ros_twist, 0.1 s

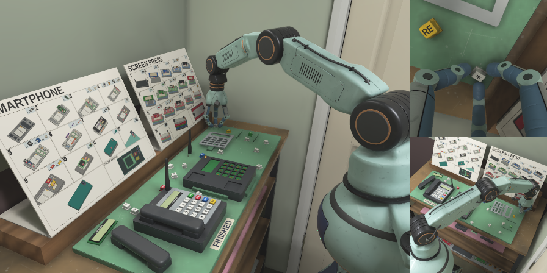R 507 -432 28, 0 0 -100, 98 -21 0, 24, tips 0 -20 147, 18 10 147, -17 10 147. Base. Camera 159 755 526, 29 -86 -41, -95 -32 2

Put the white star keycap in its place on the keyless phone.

twist: {linear: {x: 0.002, y: -0.002, z: -0.006}, angular: {x: 0.00, y: 0.00, z: 0.00}}
gripper: {position: 0.025}
thumb: {thumb_x: 0.000, thumb_y: 0.000, thumb_z: 0.000}
index: {index_x: 0.000, index_y: 0.000, index_z: 0.000}
middle: {middle_x: 0.000, middle_y: 0.000, middle_z: 0.000}
cmd_vel: {linear: {x: 0.000, y: 0.000}, angular: {z: 0.00}}
